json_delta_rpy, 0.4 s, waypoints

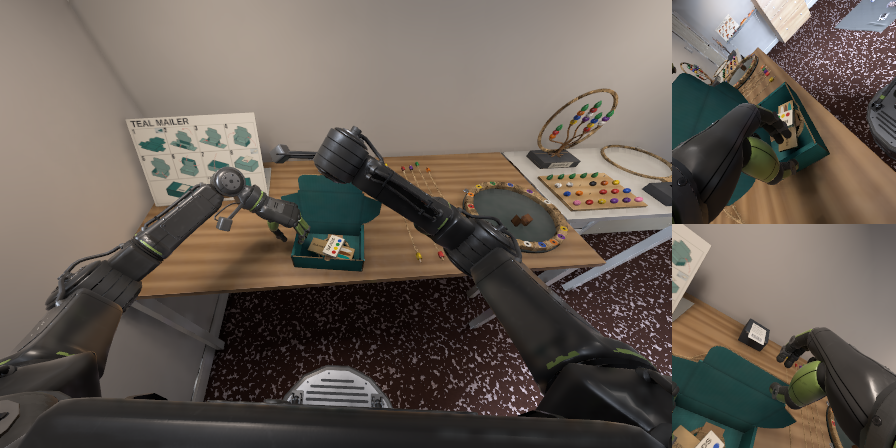R 556 16 1078, 34 -1 -94, 94 -4 34, 31, tips 15 24 124, 24 70 125, 6 70 125, -10 40 66, -22 39 60. L 473 142 900, 1 -10 -99, 4 99 -10, 31, tips 15 -24 125, 24 -70 125, 6 -70 125, -10 -40 66, -21 -39 60. Base. Head 2 50. Camera 101 4 1416, 64 2 -77, 4 -100 0

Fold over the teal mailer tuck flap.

{"right": {"position": {"x": 15.9, "y": -2.3, "z": -42.9}, "thumb": {"thumb_x": 0.1, "thumb_y": -0.3, "thumb_z": -0.1}, "middle": {"middle_x": 0.0, "middle_y": 0.1, "middle_z": 0.0}, "ring": {"ring_x": 0.0, "ring_y": 0.0, "ring_z": 0.1}, "little": {"little_x": 0.2, "little_y": 0.0, "little_z": 0.1}}, "left": {"position": {"x": 1.1, "y": -0.4, "z": -56.8}, "rotation": {"roll": -0.2, "pitch": 0.2, "yaw": 0.0}, "thumb": {"thumb_x": 0.1, "thumb_y": 0.2, "thumb_z": 0.0}, "index": {"index_x": 0.0, "index_y": -0.2, "index_z": 0.3}, "middle": {"middle_x": -0.5, "middle_y": -0.2, "middle_z": 0.2}, "ring": {"ring_x": -0.1, "ring_y": 0.0, "ring_z": 0.2}, "little": {"little_x": 0.2, "little_y": 0.0, "little_z": 0.3}}, "base": {"forward": 0.1, "left": -0.1, "turn_left": 0.0}}
